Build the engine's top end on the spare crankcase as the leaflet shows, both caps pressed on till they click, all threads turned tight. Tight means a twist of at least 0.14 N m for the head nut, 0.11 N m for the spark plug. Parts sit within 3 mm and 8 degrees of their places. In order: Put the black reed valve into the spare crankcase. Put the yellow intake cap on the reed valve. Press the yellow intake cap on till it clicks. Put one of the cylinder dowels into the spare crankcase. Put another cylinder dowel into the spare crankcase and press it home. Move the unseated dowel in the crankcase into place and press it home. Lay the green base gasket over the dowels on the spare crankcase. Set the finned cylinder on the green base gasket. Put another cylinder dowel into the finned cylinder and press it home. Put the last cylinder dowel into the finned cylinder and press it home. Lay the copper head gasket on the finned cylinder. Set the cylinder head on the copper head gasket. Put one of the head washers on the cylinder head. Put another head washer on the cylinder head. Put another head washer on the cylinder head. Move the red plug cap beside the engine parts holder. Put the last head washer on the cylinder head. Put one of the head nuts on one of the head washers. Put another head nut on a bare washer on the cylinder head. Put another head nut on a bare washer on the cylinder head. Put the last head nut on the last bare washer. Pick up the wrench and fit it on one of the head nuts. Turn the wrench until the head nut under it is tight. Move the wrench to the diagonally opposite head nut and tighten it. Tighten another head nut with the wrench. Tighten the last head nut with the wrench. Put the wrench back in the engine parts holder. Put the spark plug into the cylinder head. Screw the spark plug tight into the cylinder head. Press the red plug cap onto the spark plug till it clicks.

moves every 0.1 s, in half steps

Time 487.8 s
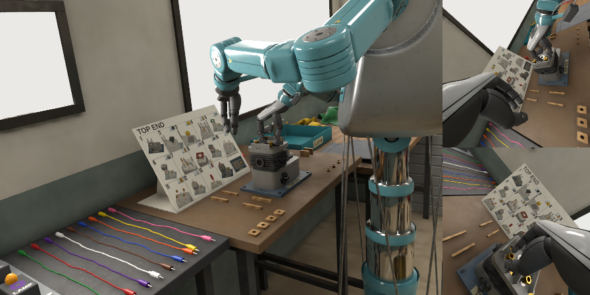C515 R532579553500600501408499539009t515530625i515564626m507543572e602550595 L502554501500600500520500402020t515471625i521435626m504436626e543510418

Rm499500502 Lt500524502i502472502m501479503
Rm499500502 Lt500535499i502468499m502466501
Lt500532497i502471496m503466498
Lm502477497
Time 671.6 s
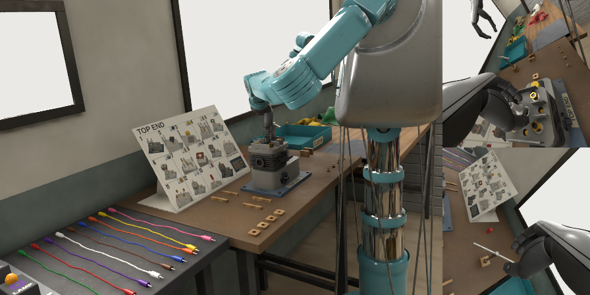C515 R561555653500600500400500506029t515525624i521569625m504569626e653518676 L531579562500600501486501401030t515476624i524431625m507431625e539525468

Lt500495500i500505500m500504501
hold
Lt500495500i500505500m499505500
Lt500495500i500505500m499506500
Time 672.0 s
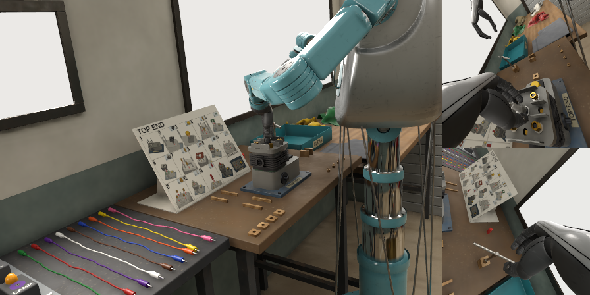C515 R561555653500600500400500506029t515525624i521569625m504569626e653518676 L531579562500600501486501401021t515472624i524436625m507435625e539525468

Li500505500m500505500
Lt500495500i500505500m500505500
Lt500495500i500505500m500506500
Lt500494500i500506500m500506500
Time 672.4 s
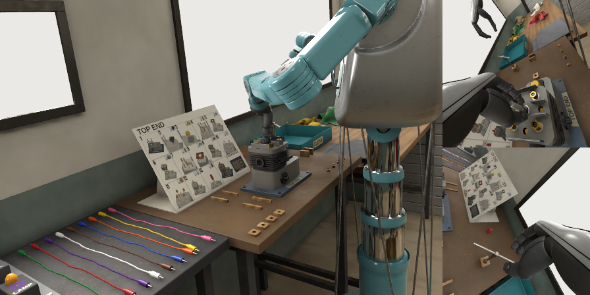C515 R561555653500600500400500506029t515525624i521569625m504569626e653518676 L531579562500600500486500401012t515468625i524441626m507441626e539525468

Lt500498499i500501499m500501499
Lt501486496i498506498m499505497
Lt503474490i497511495m499511494
Lt504468485i497516493m499515492
Lt505469486
Lt506469486m499516492
hold
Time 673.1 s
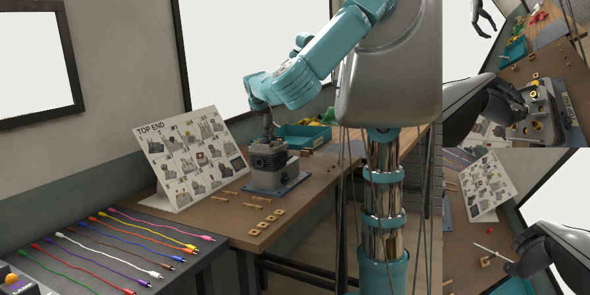C515 R561555653500600500400500506029t515525624i521569625m504569626e653518676 L530579562500600500486501401009t513466624i525442625m507442625e539525468

hold
L502500501500510500500t506468485i495517493
L502500501500522500500
L502500501498530499500
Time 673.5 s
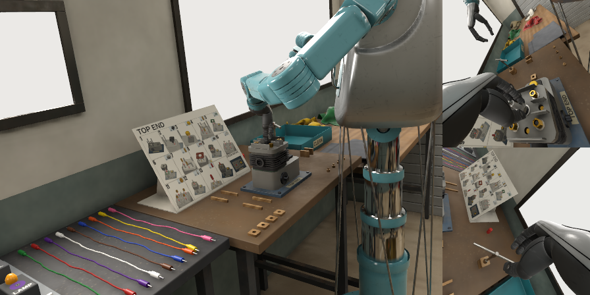C515 R561555653500600500400500506029t515525624i521569625m504569626e653518676 L530579562500600501477501403008t513465624i524441625m507443625e538525469

L503500499498532499500
L504500500500532500500
L504500500500532500500
L504500500498532499500
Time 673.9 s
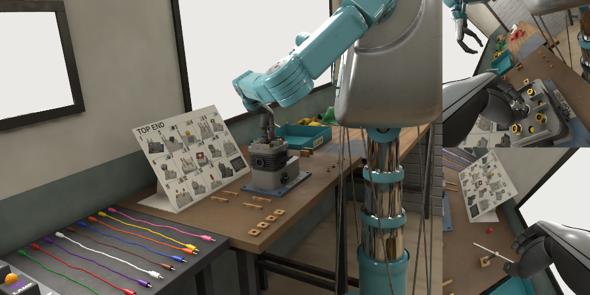C515 R561555653500600500400500506029t515525624i521569625m504569626e653518676 L530579562500600501456501410010t517466624i524439626m506444625e536524473

L505500498498532499500t502467485i496521492m499513493
L505500498500534500500
L505500498500534500500t499467485m499511494
L506500496497534501500
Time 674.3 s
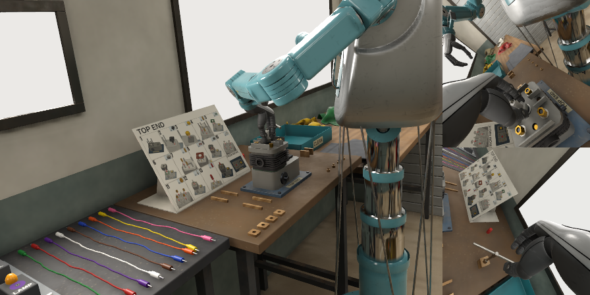C515 R561555653500600500400500506029t515525624i521569625m504569626e653518676 L530579562500600501437501423010t519467625i525438627m506445625e533524477

L506500496497534501500
L506500496500534500500t496467485m499510495e487492525
L506500496500534500500
L506500496500534500500t494468485
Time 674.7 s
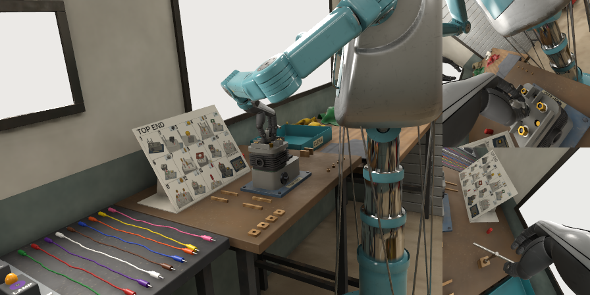C515 R561555653500600500400500506029t515525624i521569625m504569626e653518676 L530579562500600501421500439008t520465624i526438627m505446624e531522483

L505500498498534499500
L507500499498530499500t492469485
L507500499498526499500
L506500496500516500500t489469485i494523490m501507496
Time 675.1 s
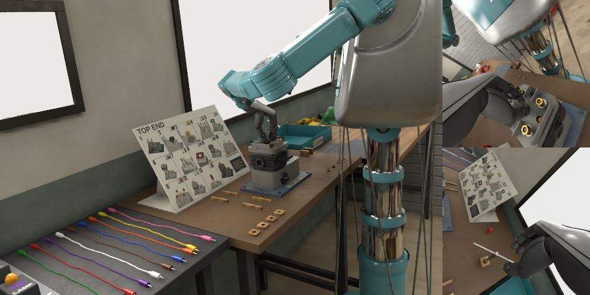C515 R561555653500600500400500506029t515525624i521569625m504569626e653518676 L530579562500600500411501455007t522465624i526438627m504448624e530522488

L506500496500508500500
hold
Lt487469485
hold
L501500498500500500500t485469485
hold
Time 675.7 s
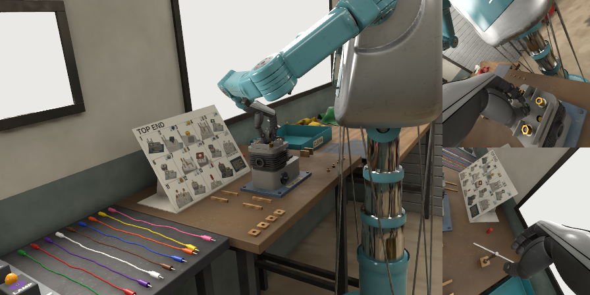C515 R561555653500600500400500506029t515525624i521569625m504569626e653518676 L530579562500600501411501455007t522465624i527438627m505448624e530522488

hold
L503500499
L500500500500500500500
Lm501506497
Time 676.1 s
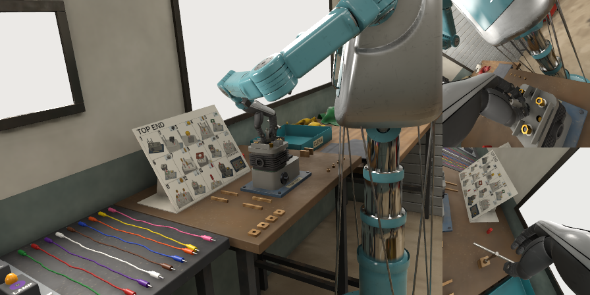C515 R561555653500600500400500506029t515525624i521569625m504569626e653518676 L530579562501600501412501453007t521465624i527438627m505447624e530522488

hold
hold
L500500500500500500500
hold
hold
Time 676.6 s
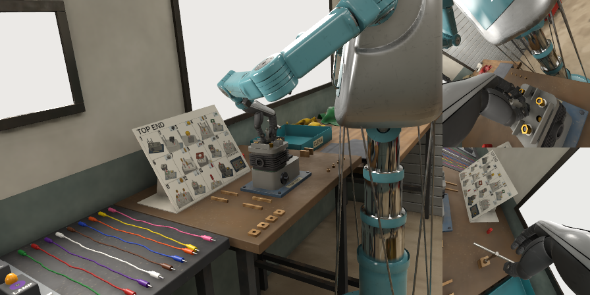C515 R561555653500600500400500506029t515525624i521569625m504569626e653518676 L530579562501600501412501452008t520465624i527438627m505447624e530522488

hold
L505500498497498501500t491474489i494519493m500505498
L508500497497488501500t495490497i498507498m500502499
L508500497498478499500t500501500i500499500m500499500
L508500497498476499500
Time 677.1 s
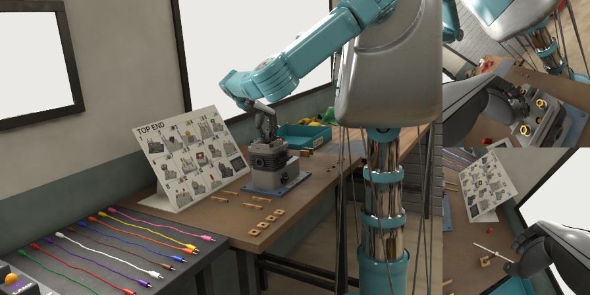C515 R561555653500600500400500506029t515525624i521569625m504569626e653518676 L530579562500600500417500445010t520467625i527437627m505447625e530522485

L506500496500484500500t500501500i500498500m500498500
L506500496t500501499i500497500m500497500
Lt499503499i500495499m500492500
Lt497508499i498493499m501485500
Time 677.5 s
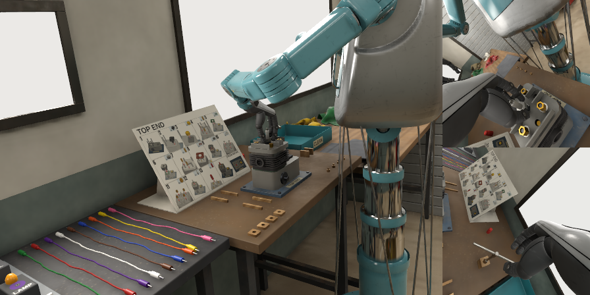C515 R561555653500600500400500506029t515525624i521569625m504569626e653518676 L530579562499600501421500439016t520470624i527434627m505444624e531523483

Lt496508500i497496499m501484501
Lt496504500i497499499m502488500
Rt500499501i500502501m500501500 Lm501498501
Rt500491502i500511503m500506501 Lt499499500i499501500m501503500
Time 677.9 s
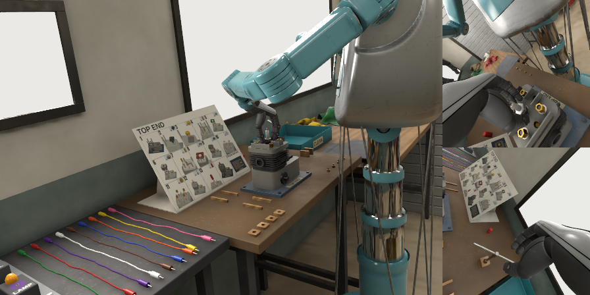C515 R561555653500600500400500506030t515524624i521570625m504569626e653518676 L531579562500600500421500439032t516476624i524431625m506428625e531523483

Rt500479502i501524502m501518502 Li500501500
Rt500470499i502527499m502529500 Lm500502500
Rt500472497i502524497m502530499
Ri502514497m502520498
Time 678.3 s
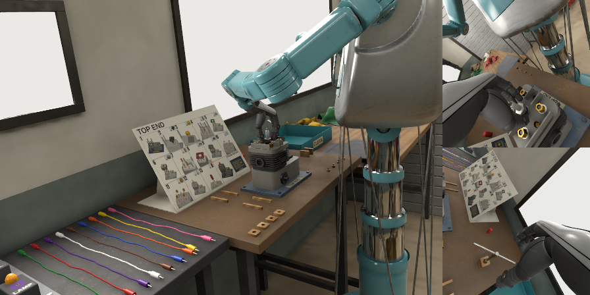C515 R561555653500600500400500506087t515496625i523599626m505597627e653518676 L531579562500600500421500439029t516475624i524431625m506431625e531523483

Ri501507498
hold
hold
hold
R487514494500502500500t500505501i500491501m500495500 L500480500
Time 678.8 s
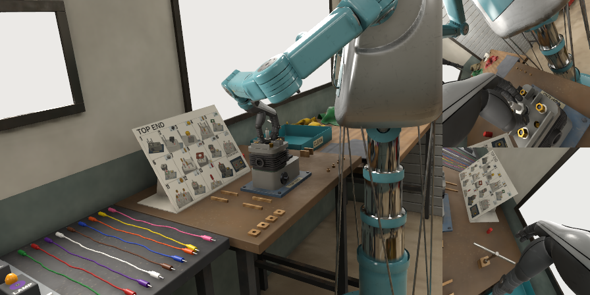C515 R561555653500600500400500506096t515488623i524606624m507606625e653518676 L531579562500600500421500439029t516475624i524431625m506432625e531523483

R472528490500506500500t500510501i500485501m500489500 L500460500
R453544483500510500500t500513501i500485501m500488500 L498444499
R439558480500512500500t500513500i500488500m500488500 L499440497498498499500
R430568476500514500500t500512500i500488500m500488500 L494452493498492499500
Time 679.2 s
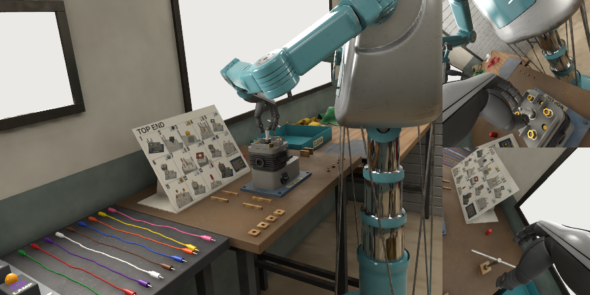C515 R552563650500600500401501512074t515501624i524588625m507593625e644528671 L531568562500600500421500438029t516475624i524431625m506432625e529519482

R426572474502514501500t500512500i500488500m500488500 L488470484500484500500
R425574471502514501500t500513500i500488500m500488500 L482482472501474498500
R423574470501516503500t500511500i500495500m500488500 L477486463501466498500
R423574472499516502500t500509500i500495500m500495500 L474488460500464500500
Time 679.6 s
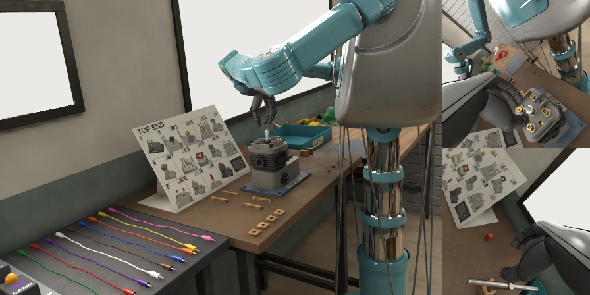C515 R536579644500600500403500522045t515516624i524575625m506578626e629540659 L527563556500600500433500426029t516475624i524431625m506432625e531516474

R424576473500516500500t500502500m500495500 L471488461500464500500
R424576475502516501500t500503500m500497500 L473490462500462500500
R426574474501514503500t501509498i499495499m500493498 L473490462500462500500
R432568476501514503500t500501500i500500499m500499500 L474488460500464500500
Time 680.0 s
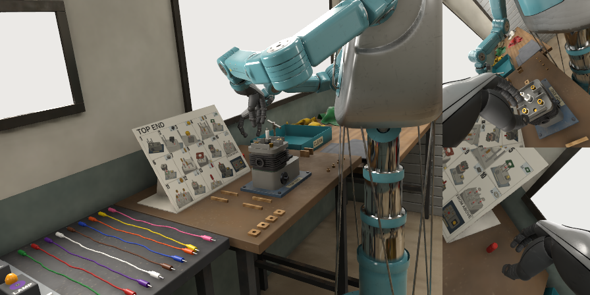C515 R521594638501600500406501533035t515522624i524571625m506572625e615545646 L521561548500600500456500410029t516475624i524431625m506432625e534513463

R439560480501512503500t500499500i500501500 L474488460500464500500e519470452
R458550486499508502500m500502501 L473488462500462500500
R477538492499506502500 L473488462500462500500
R492520499 L473488462500464500500
